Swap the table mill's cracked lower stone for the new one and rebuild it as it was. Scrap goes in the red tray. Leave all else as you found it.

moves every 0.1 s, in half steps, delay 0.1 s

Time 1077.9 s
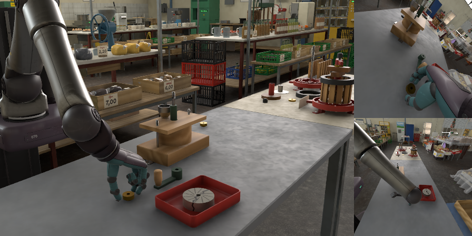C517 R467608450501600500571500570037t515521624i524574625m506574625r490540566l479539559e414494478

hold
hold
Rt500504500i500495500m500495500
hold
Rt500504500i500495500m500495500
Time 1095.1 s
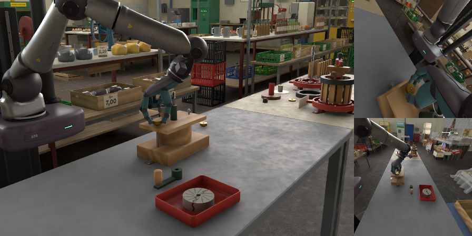C517 R482580513500600500401500513023t515527624i524565625m506565625r490540565l479539559e431494497

R497498501500532500500i498489497m499491497r500500497l501500497
R497498501500566500500r500500497l501500498
R497498501500602500500l500500498
R497498501500624500500m500492497r500500497l500500498
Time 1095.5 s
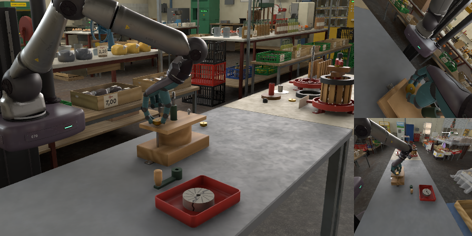C517 R482580513500600500407500537021t515528624i524564625m506564625r490540561l479539555e430494496

R497498501501636498500
R497498501501640498500t502519494r500501497l500501498
R497498501501640498500l500501498e417444511
R498498499502640501500t502522493i498489496m500491496
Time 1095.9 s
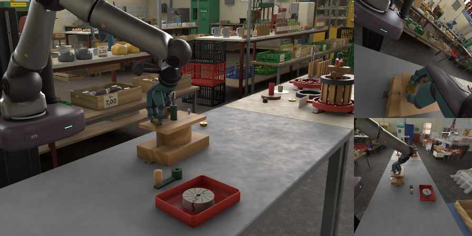C517 R482580513500600499465501594021t515527624i524563625m506564625r490540558l479540553e420488492

R497498501500640500500t503524492i498487496m500490496r499501499l500501499
R497498501501640498500t503527490i498486495m500489495l500501499
R497498501501640498500r500501499
R497500501501638498500r500501499l500501499
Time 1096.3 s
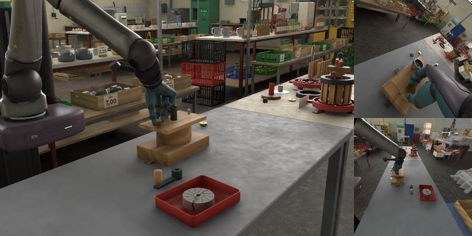C517 R482580513500600500548500588021t514527624i524563625m506564625r490541557l478541552e405477499

R497500501498634499500t505527490
R496498500498618499500
R496498500498588499500
R497498501498562499500
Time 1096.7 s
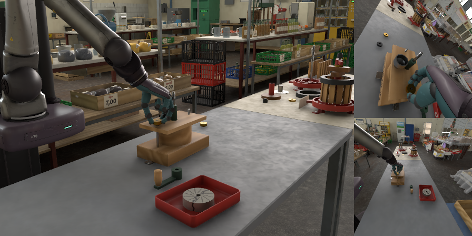C517 R482580513499600500596501528020t513529624i524563625m506565625r490542556l478542551e393470513

R497500501498546499500
R497500501500540500500t505524492r500501499
R497500501500538500500t505517495i498489497m500491497
R497500501500540500500
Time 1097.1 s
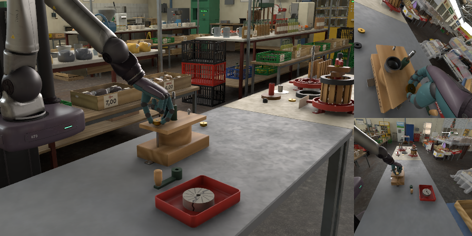C517 R482580513500600500600500498020t514528624i524563625m506565625r490543556l478542551e391468521

R496500502500540500500t504519494
R496500502500540500500t504522493i497487496m499490496e504500549
R496500502500540500500t504524492i497486495m499488496
R497500501500540500500t505525491i497485495m499487495e507502544
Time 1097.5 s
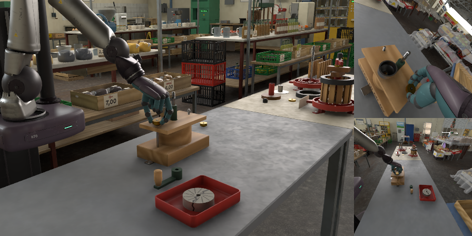C517 R482580513500600500597500474021t514529624i524564625m506565625r490543555l478542551e391468530

R497500501499540502500
R497500501499540502500t506525491e510506538
R497500501499540502500
R497500501499552502500
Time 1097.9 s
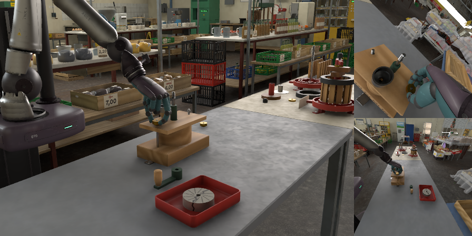C517 R482580513500600500588500452020t514529624i524564625m505564625r490543555l478542551e392469537

R497500501499580502500
R497500501499608502500
R497498501498628499500
R497498501498636499500
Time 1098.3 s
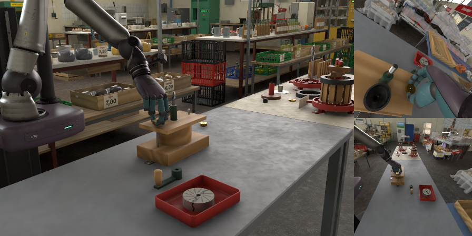C517 R482580513500600501553501415020t515529624i524564625m505564625r490543555l478542551e397472548

R497500501499640502500
R497500501501642503500i497484494m501490495
R497500501502642501500
R499500502502642501500
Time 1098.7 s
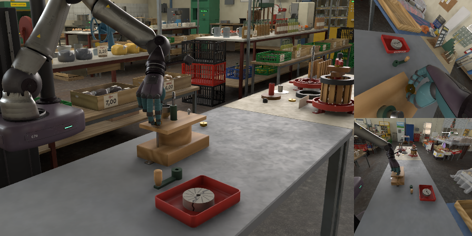C517 R482580513501600500471500404020t515528624i524563625m506564625r490543555l478542551e411482562

R499500502502642501500
R499500502503642502500
R497500501503642502500e591564464
R497500501504636500500
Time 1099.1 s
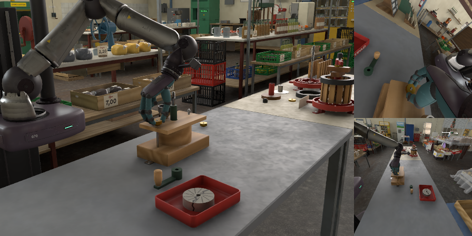C517 R482580513501600499408500460020t515528624i524563625m506564625r490543555l478542551e430495563

R497500501504612500500
R497500501504584500500
R497498501504548500500
hold
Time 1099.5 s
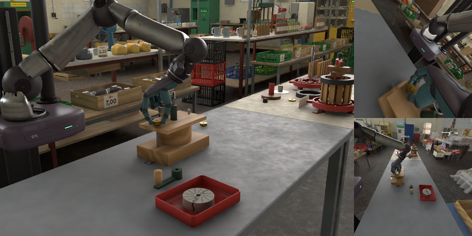C517 R482580513500600499403501523020t515528624i524563625m506564625r490543555l478542551e440501557

R497500501503508499500
R497500501502502501500t503518494i498488496m500494498
hold
hold
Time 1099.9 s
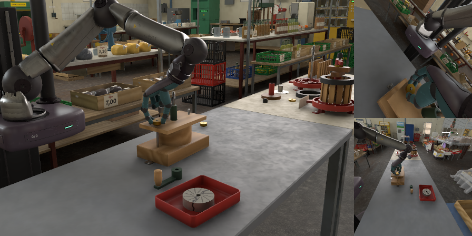C517 R482580513500600500404500528021t515528624i524563625m506564625r490543555l478542551e440501555

R498498499t502513497i498492498m500496499
R498496499501494498500t500504499i499498499m500499499
R498496499501476498500t500499500i500501500m500501500
R497498501500450500500t500497500i500503500m500503500e487498525
R497498501500416500500t500495500i500506500m500505500r500500501
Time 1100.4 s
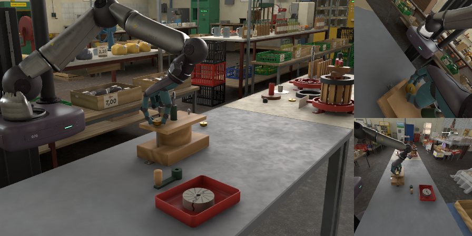C517 R482580513500600500403500524024t515527624i524565626m506566625r490543555l478542551e440501555

R497498501498386499500t500492500i500509500m500508500r500499502l500499501
R497498501498368499500t500495500i500506500m500505500r500498506l501498505
R497498501500360500500t500498500i499503500r500499504l500498504
R497498501500360500500r500499506l501498506
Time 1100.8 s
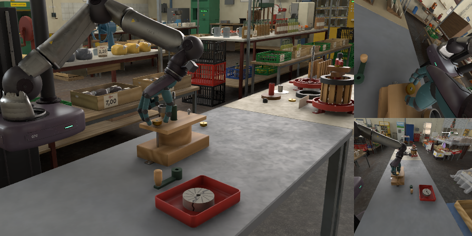C517 R482580513500600500403500474037t516520624i524572626m507572625r490542557l478541551e433497563

R498498499500358500500r500499505
R497498501498358499500l501500504
R499498502498358499500r500500502l500500502
R499498502498360499500r500500501
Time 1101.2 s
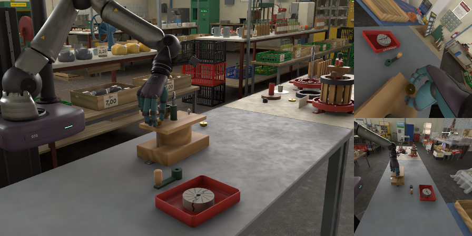C517 R482580513500600501467501406038t515520624i524573626m507573625r490540565l479539559e415485565

R499500502498360499500
R496500502501358498500
R495502504501364498500
R496500502501394498500
